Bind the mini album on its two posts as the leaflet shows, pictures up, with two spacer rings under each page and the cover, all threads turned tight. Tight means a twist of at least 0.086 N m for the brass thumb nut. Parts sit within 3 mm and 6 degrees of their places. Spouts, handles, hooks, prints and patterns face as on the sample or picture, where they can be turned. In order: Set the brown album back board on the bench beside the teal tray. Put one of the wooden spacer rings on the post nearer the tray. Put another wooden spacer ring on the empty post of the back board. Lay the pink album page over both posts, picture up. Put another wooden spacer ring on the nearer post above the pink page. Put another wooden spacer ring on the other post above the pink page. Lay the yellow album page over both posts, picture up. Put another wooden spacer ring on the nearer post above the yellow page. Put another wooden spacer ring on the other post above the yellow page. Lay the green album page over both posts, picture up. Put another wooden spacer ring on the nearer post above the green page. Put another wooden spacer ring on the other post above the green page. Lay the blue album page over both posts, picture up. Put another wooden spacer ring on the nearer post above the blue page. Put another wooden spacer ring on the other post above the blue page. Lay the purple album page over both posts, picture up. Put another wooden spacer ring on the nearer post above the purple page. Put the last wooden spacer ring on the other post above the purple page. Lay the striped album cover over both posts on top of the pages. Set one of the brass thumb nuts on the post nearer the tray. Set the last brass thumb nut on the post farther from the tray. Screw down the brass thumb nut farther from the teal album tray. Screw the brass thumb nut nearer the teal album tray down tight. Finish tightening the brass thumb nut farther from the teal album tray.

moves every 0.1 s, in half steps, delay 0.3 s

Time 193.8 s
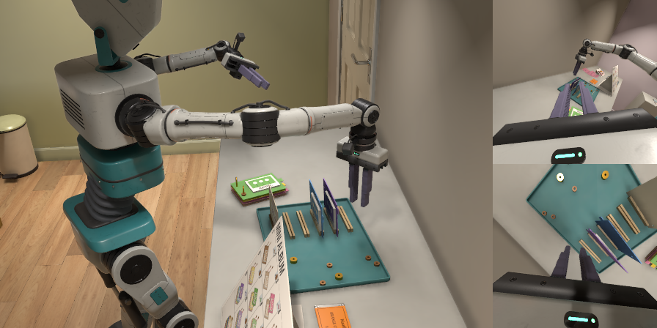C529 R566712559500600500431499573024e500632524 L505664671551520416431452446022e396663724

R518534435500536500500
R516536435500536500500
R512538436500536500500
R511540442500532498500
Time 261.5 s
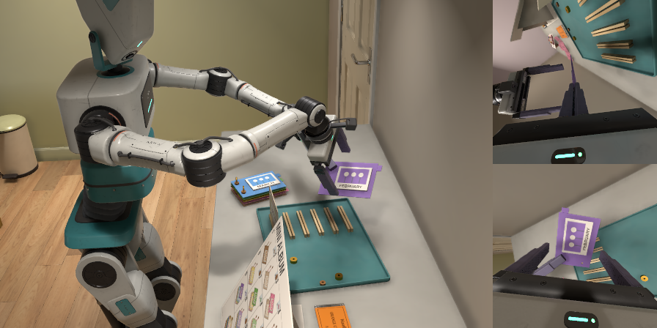C529 R553692571535586538466549420128e469642501 L551697584538524410536585538001e466665687

R509524508501502502500
R512530511
R511528514
R510524512
R508518509
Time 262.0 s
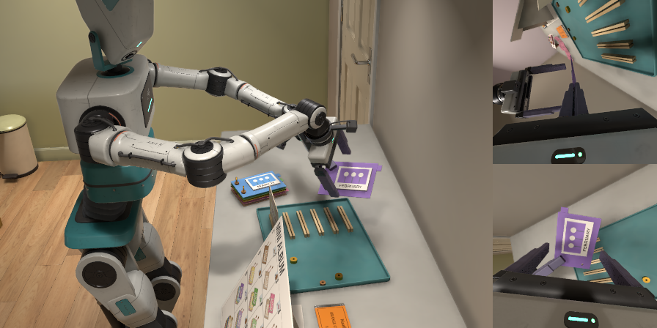C529 R554695572535586538466549420128e470643503 L551697584538524410536585538001e466665687

R504510502
hold
R500500500
R501500502502500499478
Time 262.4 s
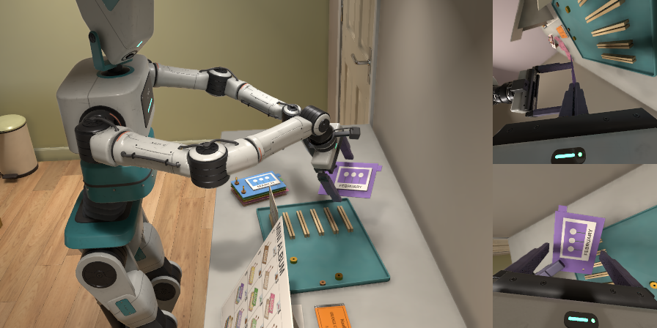C529 R557700574535586538465549420128e471645506 L551697584538524410536585538001e466665687

hold
hold
hold
hold
